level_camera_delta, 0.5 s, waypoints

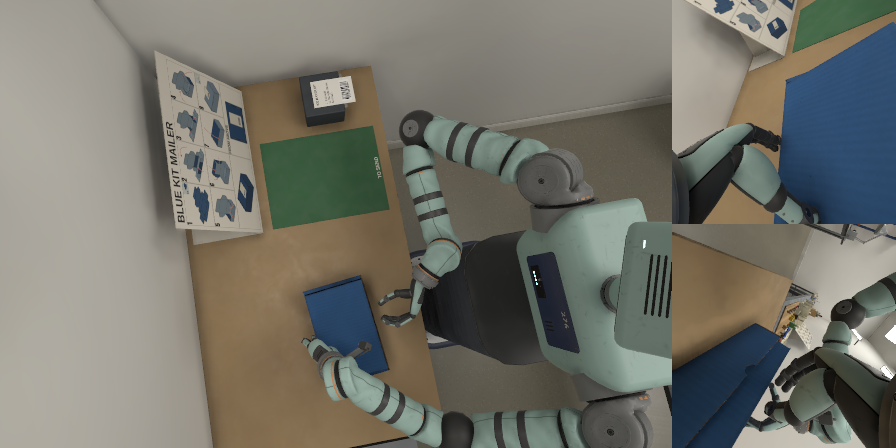R 137 1083 -38, -90 38 -23, 25 0 -97, 22, tips 12 22 104, 18 56 106, 4 58 106. L 0 1126 -137, 24 96 -15, 83 -29 -49, 81, tips 13 8 102, 19 -89 104, 3 -90 105. Base. Camera 1209, 2 99 16, 100 -2 0

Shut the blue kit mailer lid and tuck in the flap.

R500497503500500500499t500500500i500500500m500500500 L501510501510500516500t501498501i499499500m500501500 B500501500
